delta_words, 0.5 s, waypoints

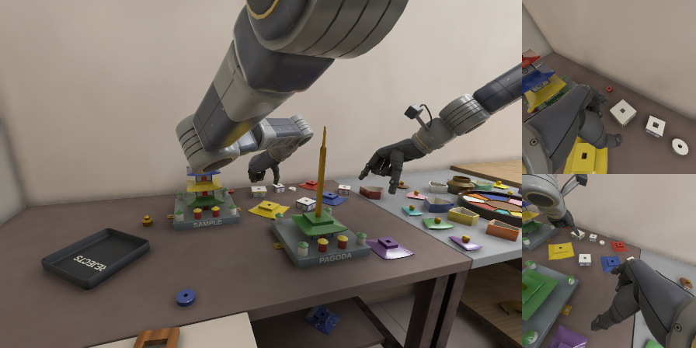R 310 212 634, -40 91 -11, -28 0 96, 71, tips 15 -12 123, 15 104 124, 6 44 74, -10 40 66, -21 39 60. L 12 264 799, 10 90 42, 97 0 -25, 43, tips 15 -7 124, 15 -86 125, 6 -43 74, -10 -40 66, -21 -39 60. Camera 334, 0 29 96, 100 -1 0

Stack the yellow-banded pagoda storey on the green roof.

R right 0 close 1t500500500i500501500m500500500r500500500l500500500 L left 15 down 7 away 29 ccw 20 close 1t500500500i500500500m500500500r500500500l500500500
